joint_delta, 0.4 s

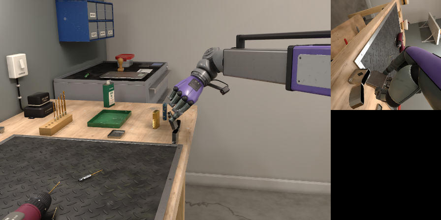R joints 102 86 232 -128 101 28, 62 -695 77, 44 -41 -80, 75 66 7, 13, tips 15 22 122, 15 67 123, 7 33 70, -8 29 64, -17 31 56. Torso joints 678. Camera 616 25 368, -56 -78 -28, -81 59 0

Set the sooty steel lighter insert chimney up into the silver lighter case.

R501494507503509510487t501523493i504476493m500500500r500500499l501500501
